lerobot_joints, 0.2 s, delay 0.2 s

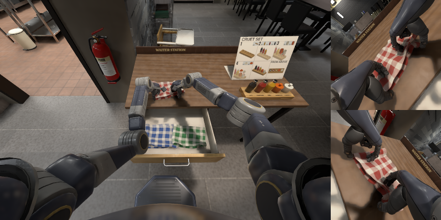R joints 12 66 -80 35 76 -40 -13, 697 -78 825, 0 0 -100, 85 53 0, 54, tips 15 12 124, 24 81 125, 6 82 125, -10 40 66, -21 39 60. L joints -23 47 27 48 -10 -56 -16, 676 65 826, 0 0 -100, -96 28 0, 45, tips 15 -17 124, 24 -77 125, 6 -77 125, -10 -40 66, -21 -39 59. Torso joints 601. Base. Head 0 54. Camera 108 -1 1451, 58 0 -82, 0 -100 0
{"right_j1.pos": 11.9, "right_j2.pos": 66.3, "right_j3.pos": -79.7, "right_j4.pos": 35.0, "right_j5.pos": 75.8, "right_j6.pos": -39.8, "right_j7.pos": -12.6, "right_grip.pos": 56, "right_thumb_x.pos": 14.8, "right_thumb_y.pos": 12.3, "right_thumb_z.pos": 124.5, "right_index_x.pos": 23.6, "right_index_y.pos": 80.9, "right_index_z.pos": 125.1, "right_middle_x.pos": 6.3, "right_middle_y.pos": 81.6, "right_middle_z.pos": 125.2, "right_ring_x.pos": -9.6, "right_ring_y.pos": 40.5, "right_ring_z.pos": 65.9, "right_little_x.pos": -20.9, "right_little_y.pos": 38.8, "right_little_z.pos": 59.7, "left_j1.pos": -22.8, "left_j2.pos": 47.4, "left_j3.pos": 27.3, "left_j4.pos": 48.2, "left_j5.pos": -9.8, "left_j6.pos": -56.3, "left_j7.pos": -16.4, "left_grip.pos": 47, "left_thumb_x.pos": 14.7, "left_thumb_y.pos": -16.8, "left_thumb_z.pos": 124.1, "left_index_x.pos": 23.8, "left_index_y.pos": -77.1, "left_index_z.pos": 125.4, "left_middle_x.pos": 5.9, "left_middle_y.pos": -77.1, "left_middle_z.pos": 125.4, "left_ring_x.pos": -10.0, "left_ring_y.pos": -40.3, "left_ring_z.pos": 66.4, "left_little_x.pos": -21.1, "left_little_y.pos": -39.4, "left_little_z.pos": 59.4, "t1.pos": 600.5, "forward.pos": 0.0, "left.pos": 0.0, "turn_left.pos": 0.0, "pan.pos": 0.0, "tilt.pos": 54.4}

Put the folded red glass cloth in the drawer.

{"right_j1.pos": 11.6, "right_j2.pos": 66.1, "right_j3.pos": -79.5, "right_j4.pos": 34.3, "right_j5.pos": 76.0, "right_j6.pos": -39.5, "right_j7.pos": -13.2, "right_grip.pos": 57, "right_thumb_x.pos": 14.8, "right_thumb_y.pos": 12.0, "right_thumb_z.pos": 124.4, "right_index_x.pos": 23.6, "right_index_y.pos": 81.1, "right_index_z.pos": 125.2, "right_middle_x.pos": 6.3, "right_middle_y.pos": 81.7, "right_middle_z.pos": 125.2, "right_ring_x.pos": -9.6, "right_ring_y.pos": 40.5, "right_ring_z.pos": 65.9, "right_little_x.pos": -20.7, "right_little_y.pos": 38.8, "right_little_z.pos": 59.7, "left_j1.pos": -22.7, "left_j2.pos": 47.3, "left_j3.pos": 27.3, "left_j4.pos": 47.8, "left_j5.pos": -9.7, "left_j6.pos": -55.8, "left_j7.pos": -16.6, "left_grip.pos": 47, "left_thumb_x.pos": 14.8, "left_thumb_y.pos": -16.5, "left_thumb_z.pos": 124.1, "left_index_x.pos": 23.8, "left_index_y.pos": -76.9, "left_index_z.pos": 125.4, "left_middle_x.pos": 5.9, "left_middle_y.pos": -77.1, "left_middle_z.pos": 125.4, "left_ring_x.pos": -10.1, "left_ring_y.pos": -40.0, "left_ring_z.pos": 66.0, "left_little_x.pos": -20.8, "left_little_y.pos": -39.4, "left_little_z.pos": 59.6, "t1.pos": 600.5, "forward.pos": -0.1, "left.pos": 0.0, "turn_left.pos": 0.0, "pan.pos": 0.0, "tilt.pos": 54.4}
